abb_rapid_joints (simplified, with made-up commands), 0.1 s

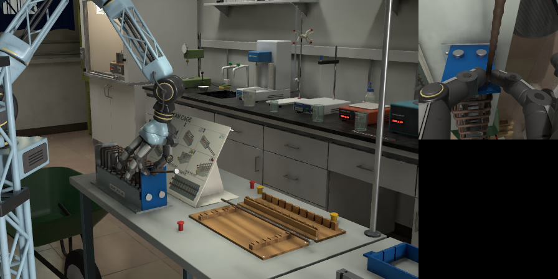R joints 30 34 -34 124 41 47 132, 355 -375 144, 7 26 -96, -69 71 15, 1, tips 0 -14 174, 30 94 176, 0 11 176, -30 95 176. Torso joints 609. Base. Camera -1213 -828 621, 96 16 -23, 16 -99 0
MoveAbsJ [30.2,34.0,-33.6,124.1,41.1,47.1,132.3], v10, fine, tool0;
g_MoveTo 1.2;
Set_thumb [0.0,-13.7,174.3];
Set_index [30.3,94.0,176.5];
Set_middle [0.0,10.8,176.2];
Set_ring [-30.3,94.7,175.9];
Set_torso [608.7];
Set_base [0.0,0.0,0.0];

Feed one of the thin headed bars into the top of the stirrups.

MoveAbsJ [29.8,34.0,-33.3,124.2,41.5,47.0,132.5], v80, fine, tool0;
g_MoveTo 0.0;
Set_thumb [0.0,4.1,165.2];
Set_index [30.3,94.1,176.4];
Set_middle [0.0,-17.3,160.8];
Set_ring [-30.3,94.5,176.1];
